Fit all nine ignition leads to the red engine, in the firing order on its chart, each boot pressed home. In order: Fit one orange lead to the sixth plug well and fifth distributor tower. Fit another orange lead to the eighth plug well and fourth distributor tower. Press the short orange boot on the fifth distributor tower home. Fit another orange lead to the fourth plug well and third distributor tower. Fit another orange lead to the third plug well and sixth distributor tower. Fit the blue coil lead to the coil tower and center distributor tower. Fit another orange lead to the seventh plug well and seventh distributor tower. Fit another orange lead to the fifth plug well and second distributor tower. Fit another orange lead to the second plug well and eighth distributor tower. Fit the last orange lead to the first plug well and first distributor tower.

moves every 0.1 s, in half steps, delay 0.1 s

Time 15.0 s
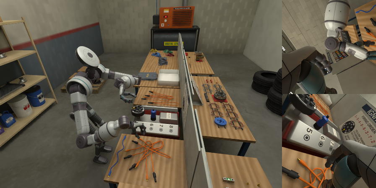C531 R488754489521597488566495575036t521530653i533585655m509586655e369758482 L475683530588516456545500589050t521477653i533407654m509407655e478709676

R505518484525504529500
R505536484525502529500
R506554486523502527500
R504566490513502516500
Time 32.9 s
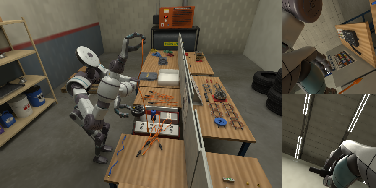C531 R500554505596474505474403498012t521538653i534572655m510568654e404689463 L470683481588516456545500589050t521477653i533407654m509407655e474696630

hold
hold
hold
hold
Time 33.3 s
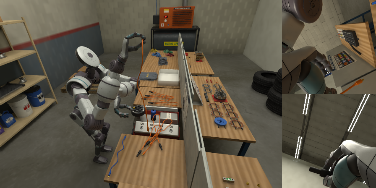C531 R500554505596474505474403498012t521538653i534572655m510568654e404689463 L470683481588516456545500589050t521477653i533407654m509407655e474696630

hold
hold
hold
hold
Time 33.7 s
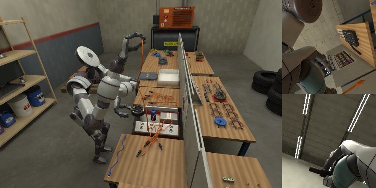C531 R500554505596474505474403498012t521538653i534572655m510568654e404689463 L470683481588516456545500589050t521477653i533407654m509407655e474696630

hold
hold
hold
hold
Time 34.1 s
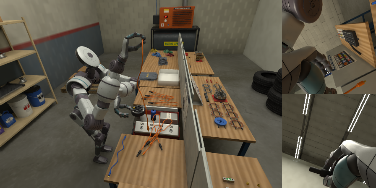C531 R500554505596474505474403498012t521538653i534572655m510568654e404689463 L470683481588516456545500589050t521477653i533407654m509407655e474696630

hold
hold
hold
hold
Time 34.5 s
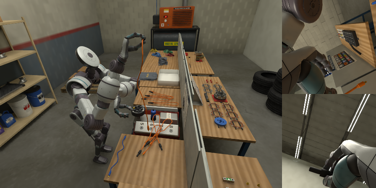C531 R500554505596474505474403498012t521538653i534572655m510568654e404689463 L470683481588516456545500589050t521477653i533407654m509407655e474696630

hold
hold
hold
hold
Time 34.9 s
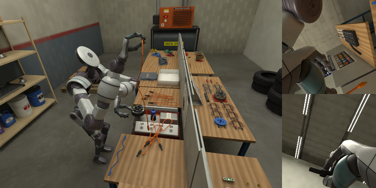C531 R500554505596474505474403498012t521538653i534572655m510568654e404689463 L470683481588516456545500589050t521477653i533407654m509407655e474696630

hold
hold
hold
hold
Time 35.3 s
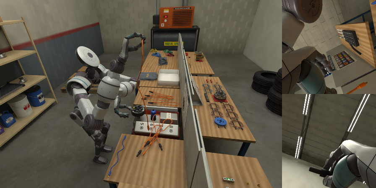C531 R500554505596474505474403498012t521538653i534572655m510568654e404689463 L470683481588516456545500589050t521477653i533407654m509407655e474696630

hold
hold
hold
hold
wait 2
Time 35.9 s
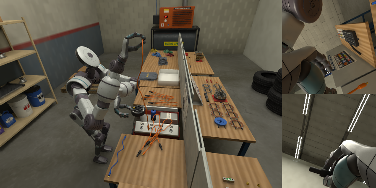C531 R500554505596474505474403498012t521538653i534572655m510568654e404689463 L470683481588516456545500589050t521477653i533407654m509407655e474696630

hold
hold
hold
hold
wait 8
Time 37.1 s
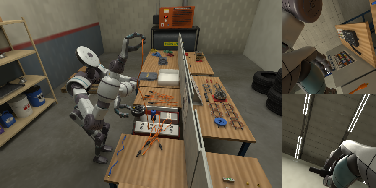C531 R500554505596474505474403498012t521538653i534572655m510568654e404689463 L470683481588516456545500589050t521477653i533407654m509407655e474696630

hold
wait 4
L524520497500510500500t500499500i500501500m500502499e515474531
L548540494500522500500t500495500i500504500m500505499e522470555
L572556494498530500500i500505500m500505500e522486567
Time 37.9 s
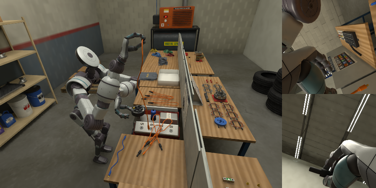C531 R499554505596474505474403498012t521538653i534572655m510568654e404689463 L474687480585515450551500586047t521476653i533408654m509408654e477693635

R504500502 L580564493498534500500t500495500i500502500m500502500
L584570491500538500500t501481496i499509499m500508498
L582566489500538500500t500498500i500501500m500501500
L572552486498530500500t500504500
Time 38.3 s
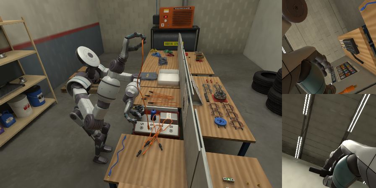C531 R500554505596474505474403498012t521538653i534572655m510568654e404689463 L490701477570515430571500571027t522463651i533415654m509415653e480689646

L561538482498522502500t499510502
L549522476500514500500
L539512469502508500500
L531504465
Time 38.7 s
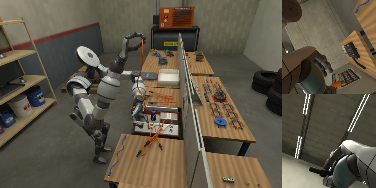C531 R500554505596474505474403498012t521538653i534572655m510568654e404689463 L500706472561514422578501562040t521472653i533412654m509412654e479681641

L527500467
L515500480
L506500494
hold
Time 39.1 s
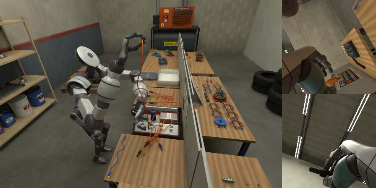C531 R500554505596474505474403498012t521538653i534572655m510568654e404689463 L504707467561515422579501562040t521473653i533412654m509412654e478678636

hold
hold
hold
hold
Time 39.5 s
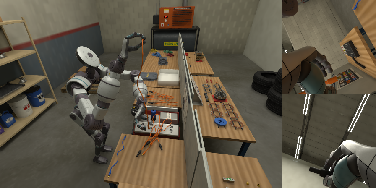C531 R500554505596474505474403498012t521538653i534572655m510568654e404689463 L504706467561515422578501562040t521473653i533412654m509412654e478678636

hold
L500502498494500494500t500494500i500503500m500503500
L502502498488500490500t500493500i500504500m500505500
L504506498486500490500i500504500
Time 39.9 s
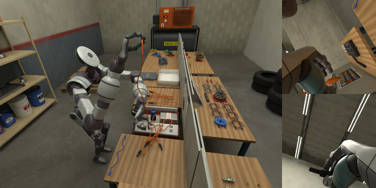C531 R500554505596474505474403498012t521538653i534572655m510568654e404689463 L504707467562510422578500562033t521468653i533414654m509415654e478684636

L506504498486500490500t500498500i501500500m501500500
Lt501495499i500502500m500502500
Lt500499500i500501500m500501500
Lt500498500
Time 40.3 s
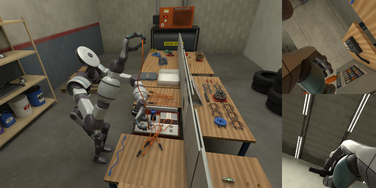C531 R500554505596474505474403498012t521538653i534572655m510568654e404689463 L505707467562502422578500562026t522464653i534417654m509417654e477693637

Lt500494499i500503500m500503499
Lt500498500m500503500
Lt500496500i500504500m500504500
Li500505500m500504500
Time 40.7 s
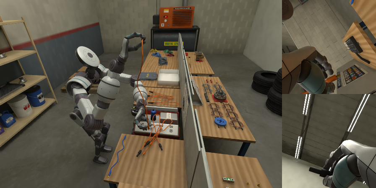C531 R500554505596474505474403498012t521538653i534572655m510568654e404689463 L505707467562502422578500562021t522461653i534420654m509420654e477693637

Lt500497500m500504500
Lt500497500i500505500m500504500
Lt500496500i500505500m500504500
Li500505500m500504500
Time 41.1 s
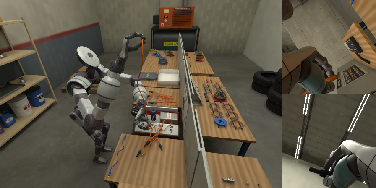C531 R500554505596474505474403498012t521538653i534572655m510568654e404689463 L505707467562502422578500562012t522458653i534425655m509425654e477693637

Lt500501500i500500499m500504500
Lt500498500i500502500m501500500
Lt501491498i499504499m500502499
Lt501485495i499507498m500504497
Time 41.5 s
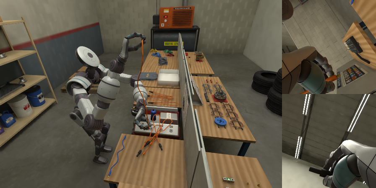C531 R500554505596474505474403498012t521538653i534572655m510568654e404689463 L505707467562502422578500562010t522457654i534426655m509427654e477693637

Lt501483494i498509497m499507497
Lt502483495i498510497m499508497
hold
Lt502484495
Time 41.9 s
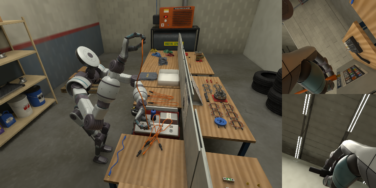C531 R500554505596474505474403498012t521538653i534572655m510568654e404689463 L505707467562502422578500562008t521456653i533427655m509428654e477693637

hold
R500504500 Lt502480493i498512496m499509496
R502530502496500504500t504537486 Lt503471489i498516494m499513494
R504560504494502510500 Lt504470488m499514494
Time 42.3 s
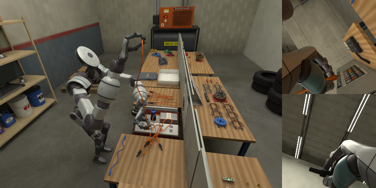C531 R500557506597475506475403499012t521538653i534572655m510568654e403690463 L505707467562502422578500562008t521455653i534427655m509428654e477693637

R504586504491504516500t504536487i496481493m498485493e437522470 Li497516494
R506598504489504518500t504535487e429520468
R506604506487504518500e423518467
R508608508487504520500m498485492e427514472
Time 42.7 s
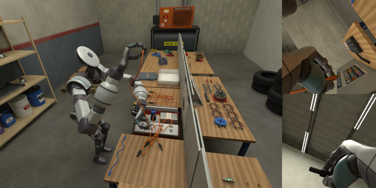C531 R501577507599487504486401507012t521538654i534573656m510568655e390696457 L505707467562502422578500562007t521455653i533427655m509428654e477693637

R508604508489504520500e429510474
R508606508489504520500e433506478
R508604506489506520500e435504480
R508604506489506520500e439500482
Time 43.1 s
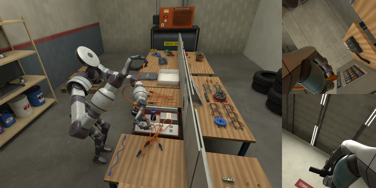C531 R503600508600500500500401515012t521538654i534573656m510568655e376698452 L505707467562502422578500562007t521455653i533427655m509428654e477693637

R508604508489504520500 L500500500
R508606508489504520500 L500502506
R508604506489504520500 L497502532
R508604508487504520500 L494508562502500502500
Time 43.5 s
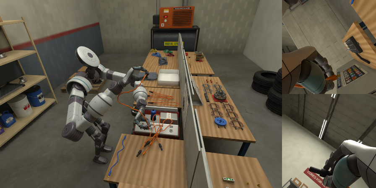C531 R504620509599512497512403521012t521538654i534573656m510568655e368699450 L505707468562502422578500562007t521455653i533427655m509428654e477694637

R510604510487504520500e458490491 L493510590504502506500
R510604512489504520500e464488493 L493510604506502508500
R508604508489504520500 L490512610506502506500
R508606506489504520500 L488514608506502506500
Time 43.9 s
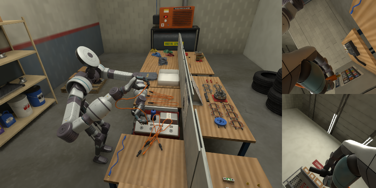C531 R506646511596526492527408529012t521538654i534573656m510568655e358699448 L503710490561508421579501562007t521455653i533427655m509428654e481693660

R510608506489506520500 L490514606504502508500
R510606506489506520500 L490512606504504508500
R510606508489504522500 L490514608506504506500
R508604510489504520500e496498500 L490510610506502506500
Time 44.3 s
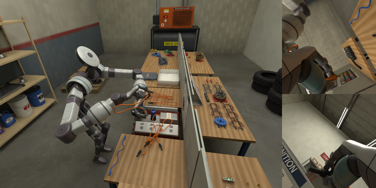C531 R508669512591538486541416535012t521538654i534573656m510568655e355701448 L500713512560513421580503560007t521455653i533427655m509428654e481689682

R508606510489504520500 L490512608506502506500
R508606508489506520500 L490512608506502508500
R510606506489506520500 L490512608506502508500
R510608508489504520500 L490514608506504508500
